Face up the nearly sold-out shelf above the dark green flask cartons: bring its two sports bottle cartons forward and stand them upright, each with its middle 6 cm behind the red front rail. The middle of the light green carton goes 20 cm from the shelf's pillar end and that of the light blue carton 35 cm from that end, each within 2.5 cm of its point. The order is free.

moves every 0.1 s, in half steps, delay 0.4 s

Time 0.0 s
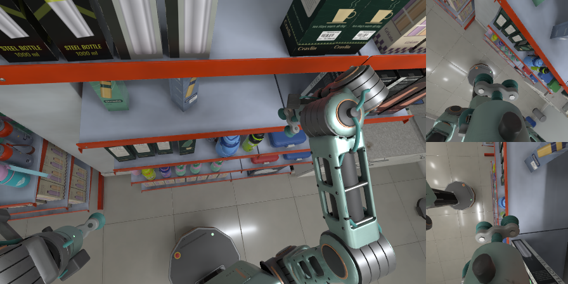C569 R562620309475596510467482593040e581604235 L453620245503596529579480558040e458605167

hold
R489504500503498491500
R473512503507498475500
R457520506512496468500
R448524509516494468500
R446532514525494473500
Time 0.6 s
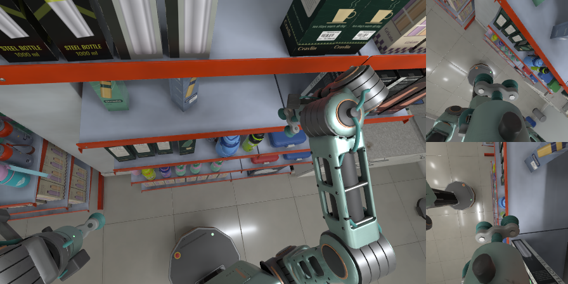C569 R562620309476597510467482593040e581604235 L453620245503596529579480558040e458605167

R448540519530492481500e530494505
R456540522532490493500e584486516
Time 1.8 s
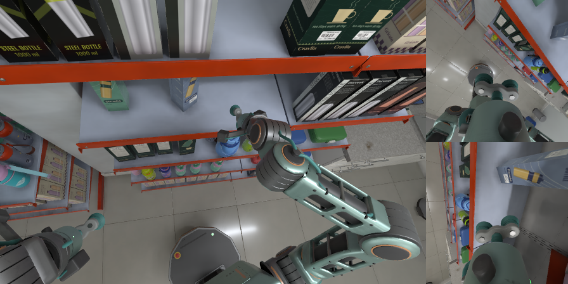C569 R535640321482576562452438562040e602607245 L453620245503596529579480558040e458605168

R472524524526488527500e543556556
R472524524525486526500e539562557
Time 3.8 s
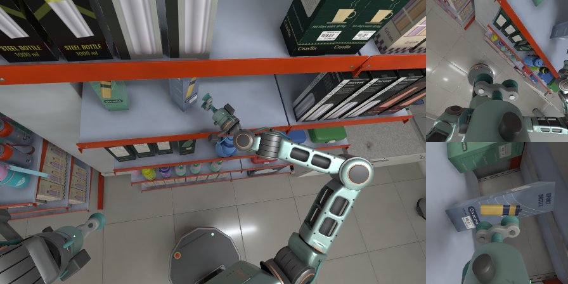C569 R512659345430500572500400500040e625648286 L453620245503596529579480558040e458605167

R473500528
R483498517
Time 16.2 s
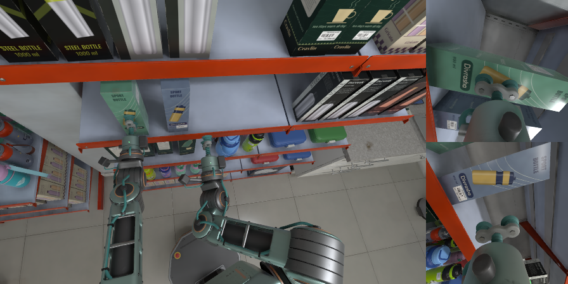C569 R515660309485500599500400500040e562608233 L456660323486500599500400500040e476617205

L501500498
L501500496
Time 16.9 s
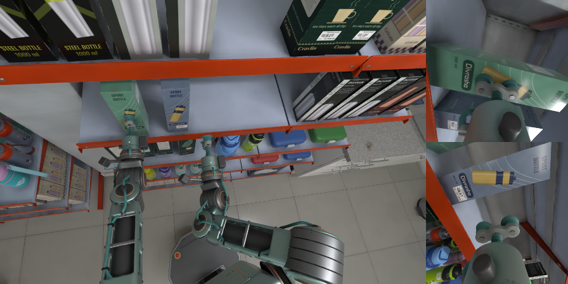C569 R515660310485500599500400500040e562608233 L455660323485500599500400500040e476617205

L513500436e508474456
L514498433e507474451
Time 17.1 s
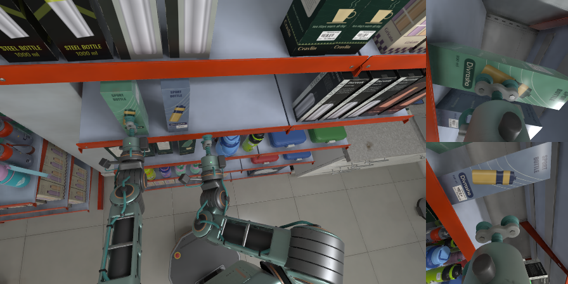C569 R515660310485500599500400500040e562608233 L456660322485500599500400500040e474616204

L511500442
L506500460
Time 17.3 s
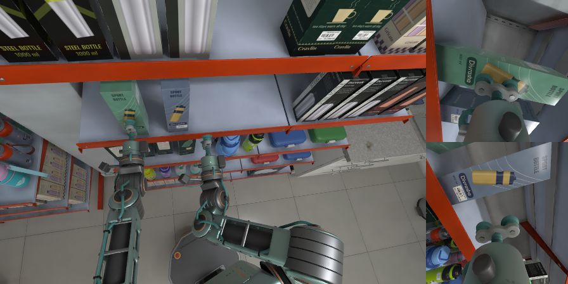C569 R514660310485500599500400500040e562608233 L456660318485500599500400500040e472614201

L502500477
L501500492
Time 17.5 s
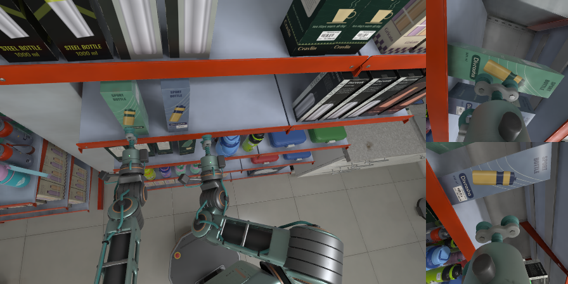C569 R514660310485500599500400500040e562608233 L457660311485500599500400500040e473611196

hold
hold
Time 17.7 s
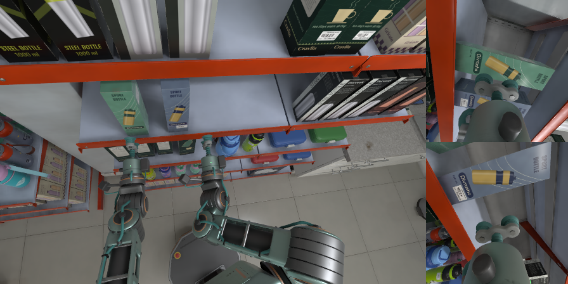C569 R515660309485500599500400500040e562608233 L459660304485500599500400500040e474609191

hold
hold
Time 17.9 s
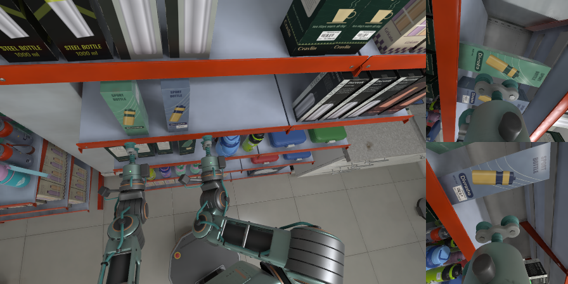C569 R515660309485500599500400500040e562608233 L459660301485500599500400500040e474608189

hold
hold
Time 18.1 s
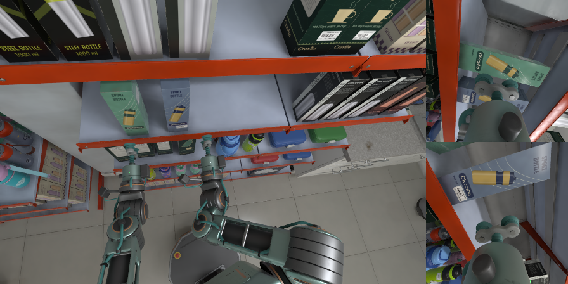C569 R514660310485500599500400500040e562608233 L459660301485500599500400500040e474608188

hold
hold
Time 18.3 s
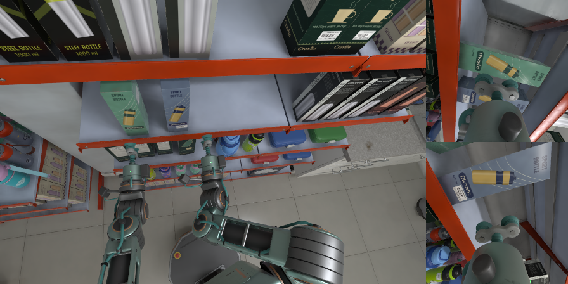C569 R515660310485500599500400500040e562608233 L459660301485500599500400500040e475608188

hold
hold
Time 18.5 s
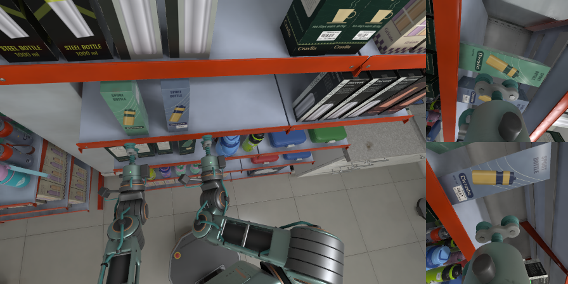C569 R514660309485500599500400500040e562608233 L459660301485500599500400500040e475608188

hold
hold
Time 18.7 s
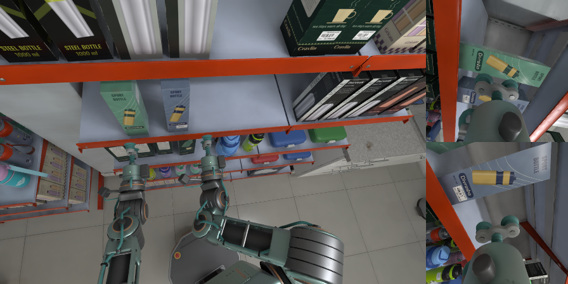C569 R514660310485500599500400500040e562608233 L459660301485500599500400500040e475608188

hold
hold
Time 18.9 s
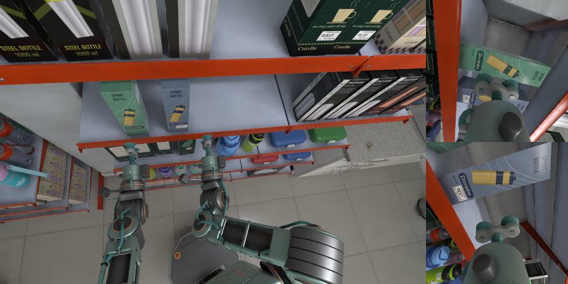C569 R515660310485500599500400500040e562608233 L459660301485500599500400500040e474608188

hold
hold
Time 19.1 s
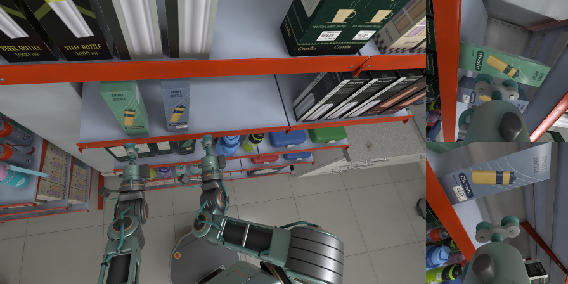C569 R515660310485500599500400500040e562608233 L459660301485500599500400500040e474608188

done
